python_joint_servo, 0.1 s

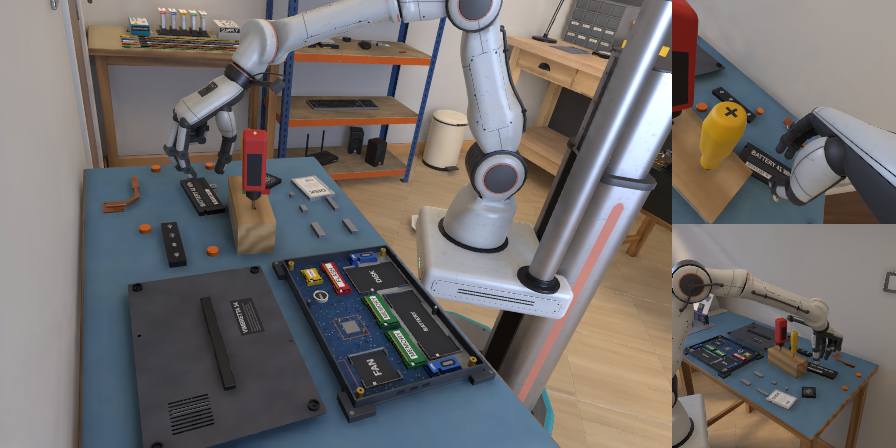R joints -1 18 97 22 45 -67, 690 108 874, 0 0 -100, 81 58 0, 41, tips 21 35 177, 33 97 178, 9 98 178, -14 57 94, -30 56 84. Torso joints 356. Base. Camera 361 1015 1345, 3 -85 -52, -99 -11 13
arm.servo_j([-0.022, 0.310, 1.689, 0.376, 0.785, -1.176])
arm.gripper.move(0.041)
arm.move_thumb(0.021, 0.035, 0.177)
arm.move_index(0.033, 0.097, 0.178)
arm.move_middle(0.009, 0.098, 0.178)
arm.move_ring(-0.014, 0.057, 0.094)
arm.move_little(-0.030, 0.056, 0.084)
torso.move(0.356)
base.move(0.000, 0.000, 0.000)

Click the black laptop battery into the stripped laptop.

arm.servo_j([-0.029, 0.313, 1.695, 0.387, 0.756, -1.154])
arm.move_index(0.033, 0.098, 0.178)
arm.move_middle(0.009, 0.097, 0.178)
arm.move_ring(-0.014, 0.057, 0.093)
arm.move_little(-0.029, 0.055, 0.084)
